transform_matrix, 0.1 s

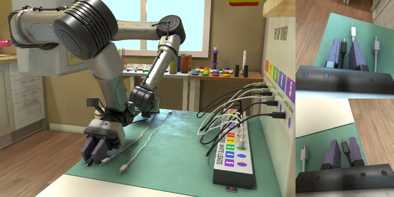R 311 -375 22, -12 -88 -46, -99 13 0, 22. L 341 104 24, -4 89 -45, 100 5 1, 22. Base. Camera 628 -980 323, -26 94 -22, 96 27 1
right matrix: -0.059 -0.991 -0.118 0.311 -0.452 0.131 -0.882 -0.375 0.890 0.001 -0.455 0.022; gripper: 0.022
left matrix: -0.031 0.999 -0.038 0.341 0.454 0.047 0.890 0.104 0.891 0.010 -0.455 0.024; gripper: 0.022
base: 0.000 0.000 0.000

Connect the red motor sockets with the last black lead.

right matrix: -0.059 -0.991 -0.118 0.311 -0.452 0.131 -0.882 -0.375 0.890 0.001 -0.456 0.021; gripper: 0.000
left matrix: -0.028 0.999 -0.042 0.341 0.453 0.050 0.890 0.108 0.891 0.006 -0.454 0.021; gripper: 0.000
